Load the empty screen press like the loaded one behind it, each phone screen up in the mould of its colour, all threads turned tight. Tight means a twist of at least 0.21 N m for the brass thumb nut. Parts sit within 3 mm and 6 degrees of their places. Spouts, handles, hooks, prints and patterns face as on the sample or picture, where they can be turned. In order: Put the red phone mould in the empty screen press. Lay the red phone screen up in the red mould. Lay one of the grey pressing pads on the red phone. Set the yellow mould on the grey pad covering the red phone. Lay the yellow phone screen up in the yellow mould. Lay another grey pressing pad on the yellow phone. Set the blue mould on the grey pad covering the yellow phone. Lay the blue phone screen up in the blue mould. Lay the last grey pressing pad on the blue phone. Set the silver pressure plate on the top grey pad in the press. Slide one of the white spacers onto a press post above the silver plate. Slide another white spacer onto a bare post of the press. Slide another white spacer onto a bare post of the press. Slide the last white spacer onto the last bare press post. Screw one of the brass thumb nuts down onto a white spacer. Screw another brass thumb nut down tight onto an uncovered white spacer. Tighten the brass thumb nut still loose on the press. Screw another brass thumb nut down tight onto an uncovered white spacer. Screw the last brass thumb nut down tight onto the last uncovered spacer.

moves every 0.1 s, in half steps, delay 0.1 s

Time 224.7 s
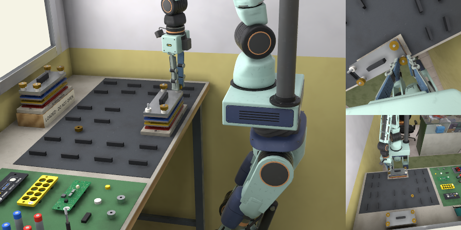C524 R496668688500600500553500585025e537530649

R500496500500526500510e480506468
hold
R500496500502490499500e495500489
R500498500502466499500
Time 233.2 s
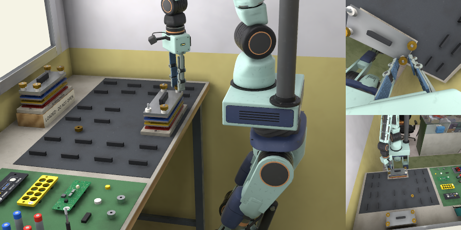C524 R496667688500600500444500583035e537530649

R500500500499392498500
R499500498499390498500
R500500500500390500500
R500500500500392500500
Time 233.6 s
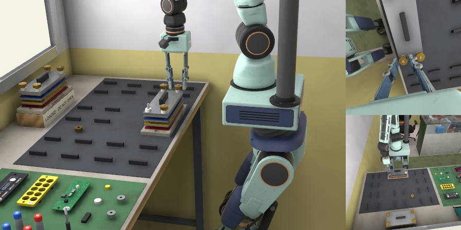C524 R496667687500600500401500514035e538530651

R500500500500390500500
R500500500500390500500
R500500500500392500500
R500500500500388500500
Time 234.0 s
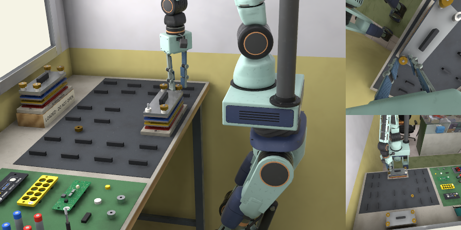C524 R496667688500600500423500436035e539530652

R500500500500390500500
R500500500500392500500
R500500500500390500500
R500500500500390500500
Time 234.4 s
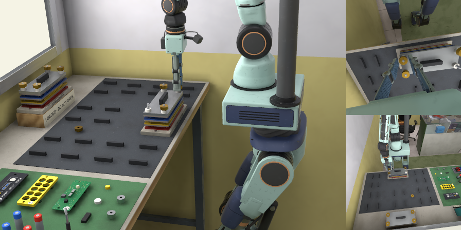C524 R496667688500600500495500400035e540530653

R500500500502390499500
R500500500502390499500
R500500500500392500500
R500500500500388500500
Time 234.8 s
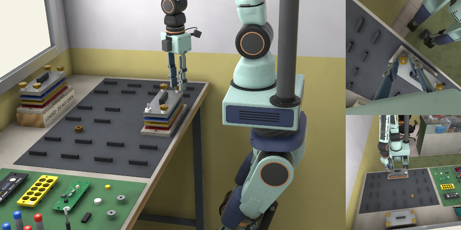C524 R496667688500600500563500422035e541530654

R500500500500396500500
R500500500500414500500
R500500500500438500481
R500502500500464500500
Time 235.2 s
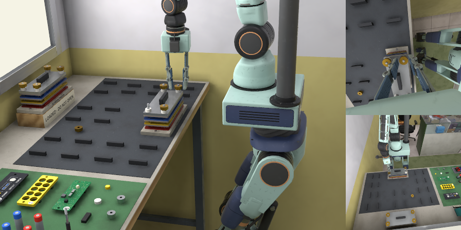C524 R496667688500600500600500493035e541529654

R500502500500486500500
hold
hold
hold
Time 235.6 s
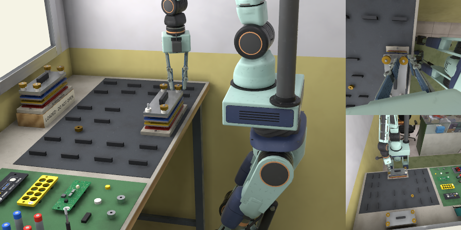C524 R496668688500600500600500504030e541530655

hold
hold
R498500501500522500500
R498500501500546500500
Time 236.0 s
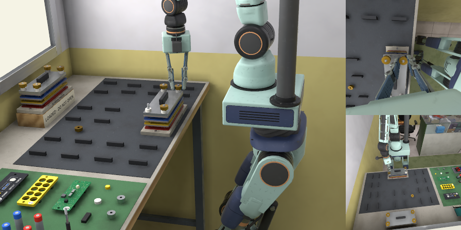C524 R496668688500600500600500502025e541530655

R498500501500574500500
R498500501500598500500
R498500501500608500500
R498500501500612500500
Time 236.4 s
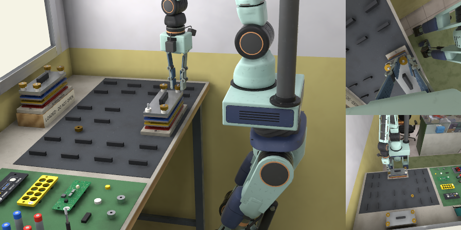C524 R496668688500600500583500445025e541530654

R498500501500612500500
R498500501500610500500
R498500501500614500500
R498500501500610500500
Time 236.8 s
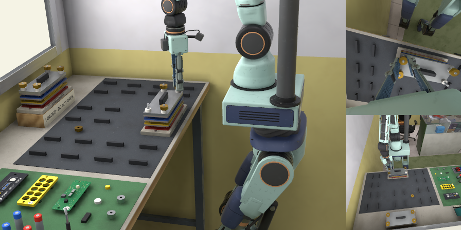C524 R496668688500600500514500401025e540530654

R498500501500610500500
R498500501500612500500
R498500501501610502500e495500489
R498500501501610502500
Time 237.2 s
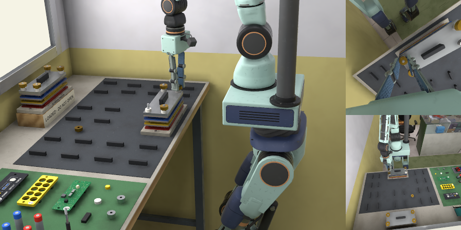C524 R496668688500600500444500417025e539530653

R498500501500612500500
R498500501500612500500
R498500501500612500500
R498498501500614500500
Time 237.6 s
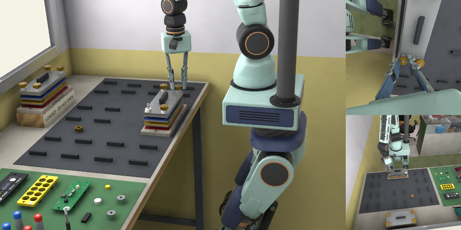C524 R496668688500600500400500495025e538530651

R498498501500612500500
R498498501501614502500
R498498501501612502500
R498498501500612500500
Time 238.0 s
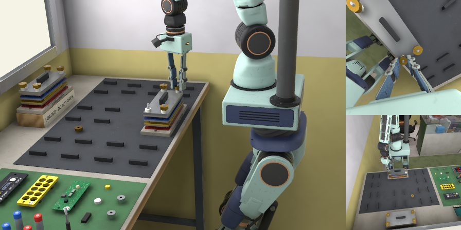C524 R496668688500600500430500571025e537530650

R498498501500610500500
R498500501500608500500
R500500500501586502500
R500500500500560500500
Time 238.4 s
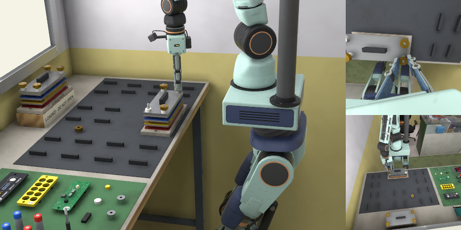C524 R496668688500600499501501600027e536530648

R500500500500532500500
R500500500502510499500
hold
R500500500500502500500
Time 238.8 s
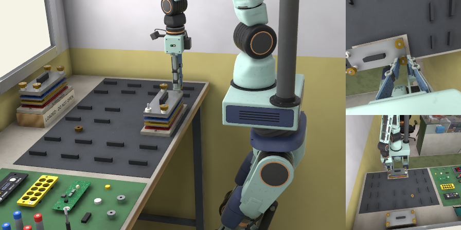C524 R496668688500600500521500598026e536530647

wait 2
R500500500500536500500e491502489
R500500500500564500500
R500500500500546500500
R500500500500518500500
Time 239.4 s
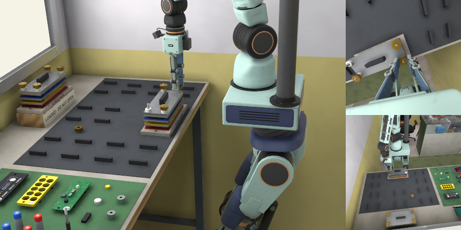C524 R496668688500600500537500593027e534531646

hold
hold
R500500500500534500500
R502502499500566500500e472510466
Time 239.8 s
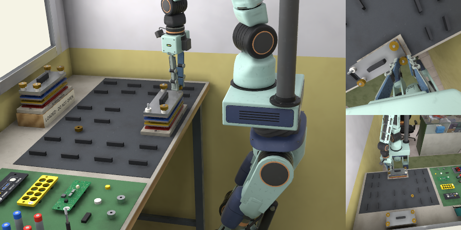C524 R496668688500600500550500587027e534531645

R502502499500578500500e445522433
R502502499502574499500e425538408
R500500500502544499500e443532430
R498500501502516499500
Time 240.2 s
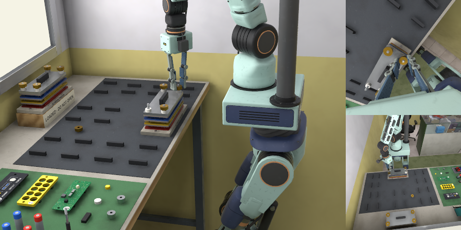C524 R496668688499600499583501555026e525535634

hold
hold
R500500500501524497500e459530457
R503500501501546497500e417568415
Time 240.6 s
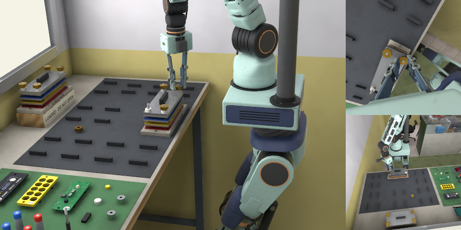C524 R496668688499600500590501544026e521537630

R502500499501550497500e404594404
R503502501502544499500e400616409
R501502502502534499500e411618428
R501502502501518497500e448574461
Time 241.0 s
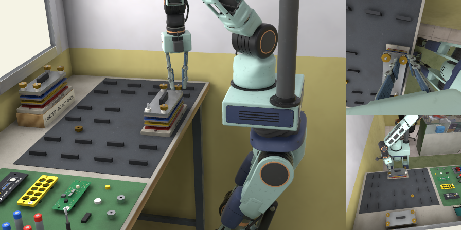C524 R496668687499600500599501512027e503555612

hold
hold
R500502500500500500510
hold
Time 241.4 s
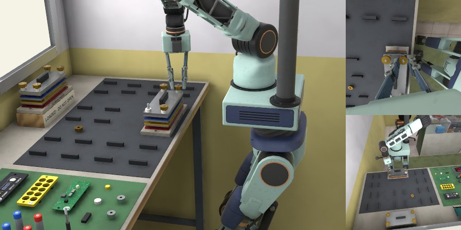C524 R496668688500600500600500504026e496564607

hold
hold
hold
R500500500500486500500
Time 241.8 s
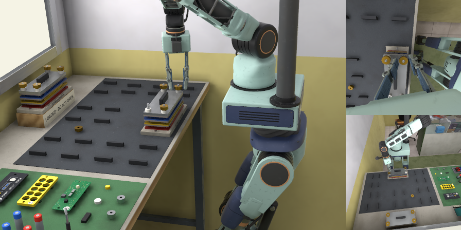C524 R496668688500600500600500504037e496564607

R500500500500466500500
R502500499500436500500
R500500500500408500500
R501500502500394500500
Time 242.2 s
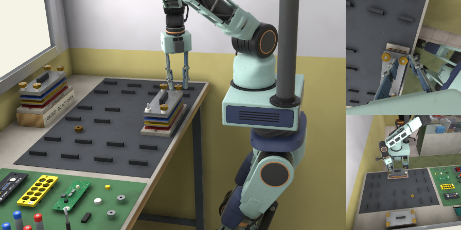C524 R496668688500600500595500530037e499560609

R501500502500392500500
R500500500500394500500
R499498498500394500500
R500498500500416500500
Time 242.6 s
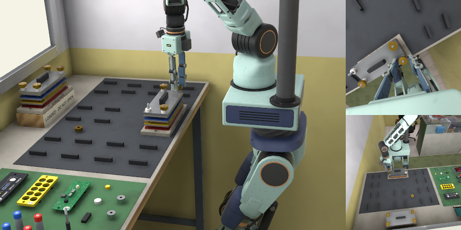C524 R496668688500600500544500590037e508548616

R500500500500440500480
R498500501500468500500
R500500500500488500500
R500500500500516500500
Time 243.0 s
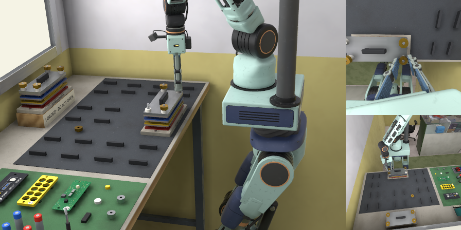C524 R496668688500600500498500600027e514542622

R500500500500544500500
R500500500502558499500
R500500500502560499500
R500500500500542500500
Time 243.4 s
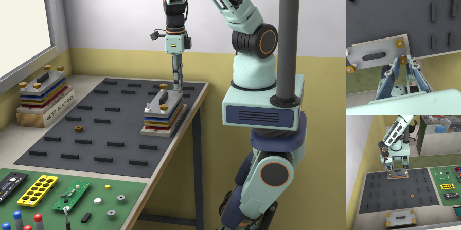C524 R496668688500600500523500597026e511546619

hold
hold
R500502500500502500511
hold
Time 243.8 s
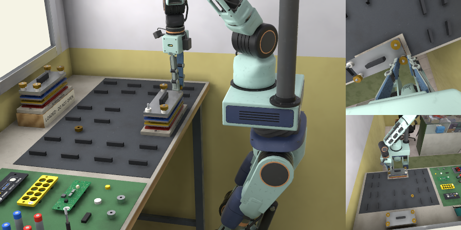C524 R496668688500600500540500592027e508548616

hold
hold
hold
hold
R500476500500490500500
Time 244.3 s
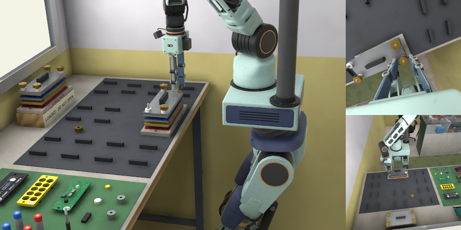C524 R496668688500600500541500591038e508548617

R498452501500476500500
R492430498500442500500
R481422493500410500500
R463436485500396500500
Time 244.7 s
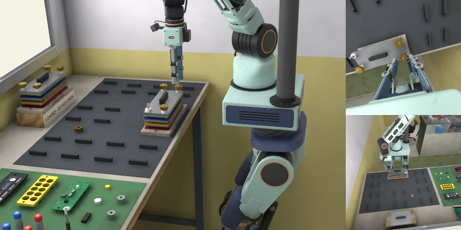C524 R495659687500600500520500598038e516544615

R444460478500392500500
R433488475499392498500
R433508475500396500500
R434520477500394500500
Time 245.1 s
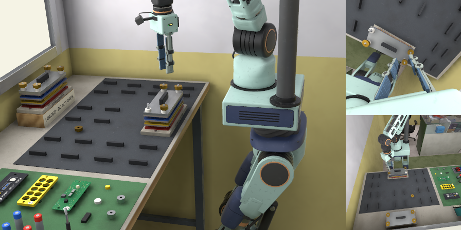C524 R485649683500600500443500582038e528537620

R437524478498394501500
R439526477498394501500
R439526477499392503500e467508518
R441526477499394503500
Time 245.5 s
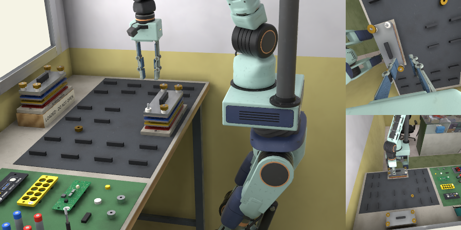C524 R471654678501600500401501516038e525535630

R441526477498394501500
R444524478500396500500
R441526477501392502500
R441526477498396501500
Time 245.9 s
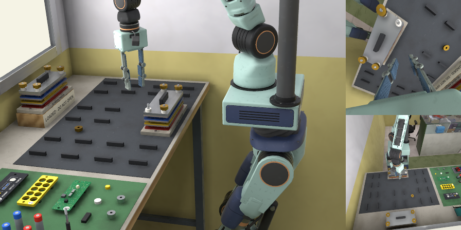C524 R458660673501600500421501439038e516539632

R442526479498396501500e461522512
R440526478498392501500
R440526476500394500500
R438528475501394502500
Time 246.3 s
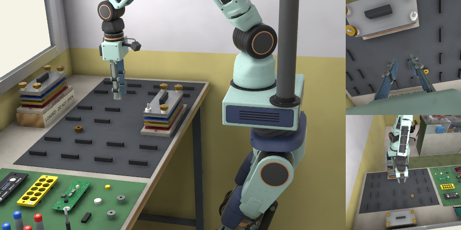C524 R445666668501600500489500401038e507543636

R435530474499394503500
R430530475498394501500e455536518
R428532474500394500500
R426534471500402500500
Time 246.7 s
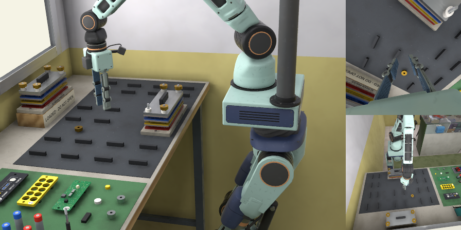C524 R431672662500600500564500423038e497551640

R426534471499414503500
R439528477499448503500
R456518482
R472512489
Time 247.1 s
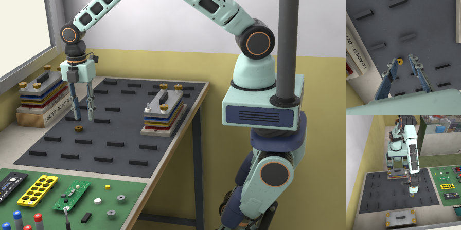C524 R415680656501600500596499473038e487561643

R484508493
R491504496
hold
hold
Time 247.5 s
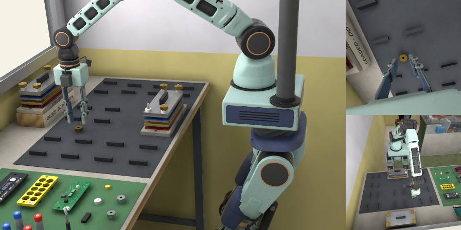C524 R411681654500600500597500474038e484565643

hold
hold
R500514500
R500528500
R500532500
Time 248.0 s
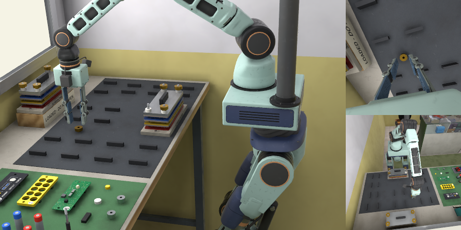C524 R411682654500600500597500474038e484565643

R500524500
R501516502
R500508500
R500504500
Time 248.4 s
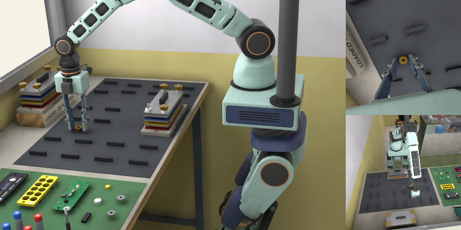C524 R411688654500600500597500474038e482568643

hold
R500500500500500500479
hold
hold
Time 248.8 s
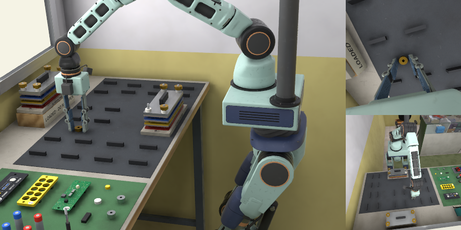C524 R411688654500600500597500474037e482568643

hold
hold
hold
R500478500
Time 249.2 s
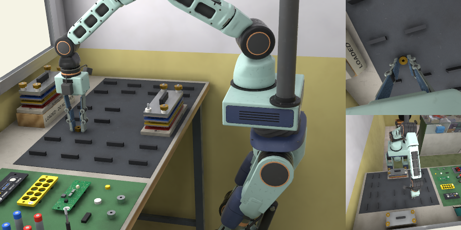C524 R411688654500600500597500474027e482568643

R503452501
R516426499e531456490
R536416497
R566430490
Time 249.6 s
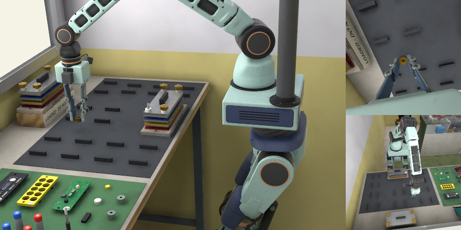C524 R413677654499600500596501474027e486562642

R591458488
R603472488
R605474487
R607474486
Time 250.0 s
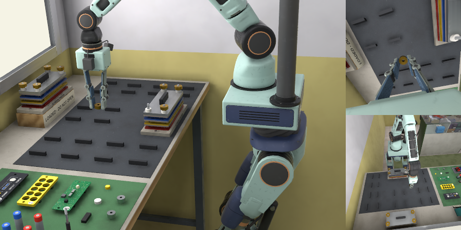C524 R433667652499600500596501474027e502547641

R608476485
R605476487
R603478488
R594484489
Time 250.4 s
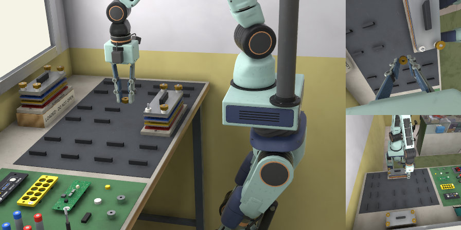C524 R456662649499600500596501474027e521535642

R576492491
R548502494
R524508497
R509506499
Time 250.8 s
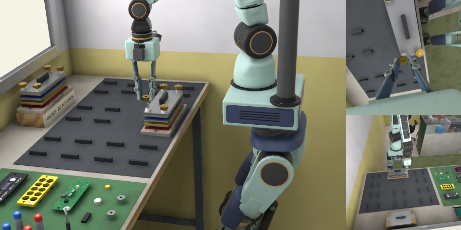C524 R471661647499600500596501474027e535530643

hold
hold
R500508500
R500516500
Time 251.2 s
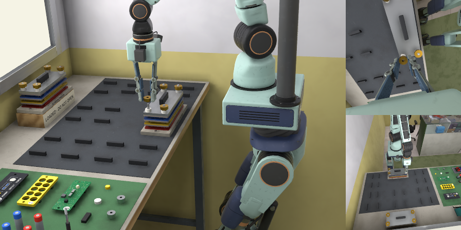C524 R471661647500600500596500474027e535530643

R500520500
R500520500
R500518500
R500514500
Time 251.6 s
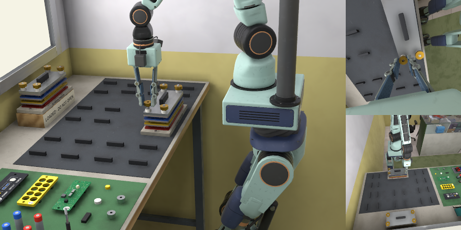C524 R471666647500600500596500474027e532531643

R500508500
hold
hold
R500504500500518500500
R500504500500540500500
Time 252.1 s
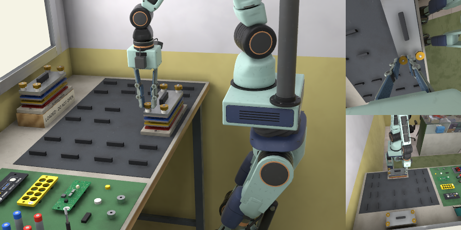C524 R471667647500600500596500474027e530532643

R500504500500570500500e498502485
R500504500500596500500
R500502500500608500500
R500502500500612500500
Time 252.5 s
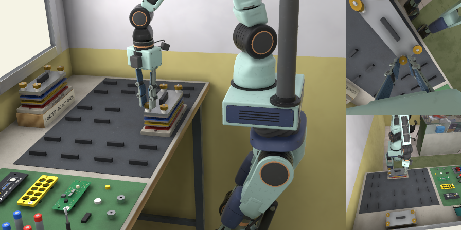C524 R471667647500600500573500431027e530532640

R500502500500612500500
R502502499500610500500
R502502499500612500500
R501502497500612500500
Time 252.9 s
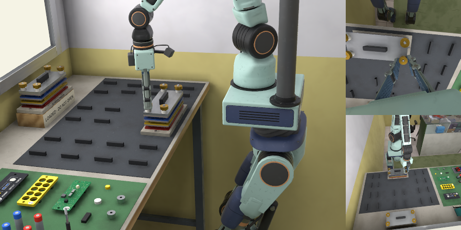C524 R471667648500600500498500400027e530532638

R501502497500610500500e498504478
R501502497500612500500
R501502497500610500500
R501502497498608501500
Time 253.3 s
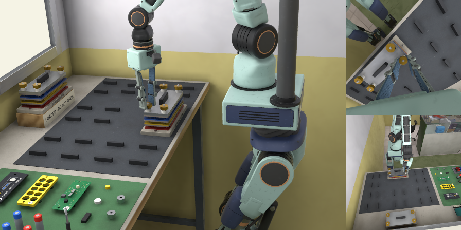C524 R471667648500600500424500435027e530533634

R501502497499610503500
R500502496501612502500e497506469
R500502496500612500500
R498502497500608500500
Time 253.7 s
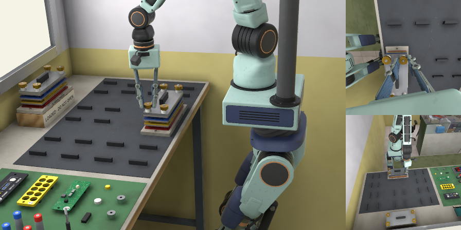C524 R471667648500600500401500513027e530534629

R498502497498610501500
R498502497498608501500e496514455
R498502497500610500500
R498502497500608500500
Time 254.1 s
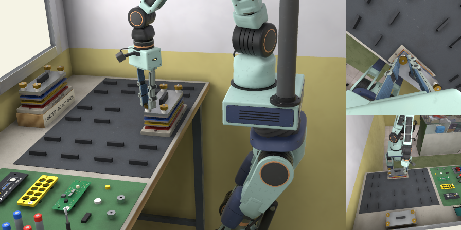C524 R472667648500600500441500581027e529536622

R498502497501584502500
R499502498501554502510
R497502499500526500508
R497502499500502500500
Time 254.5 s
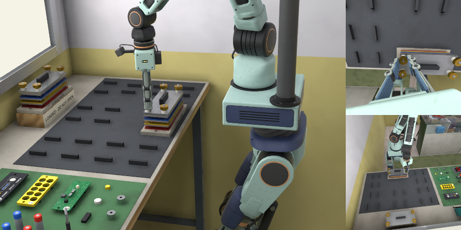C524 R472667647500600500500500600027e528539613

R499500498500474500500
R502498499500448500500
R500498500500420500500
R501500502500400500500
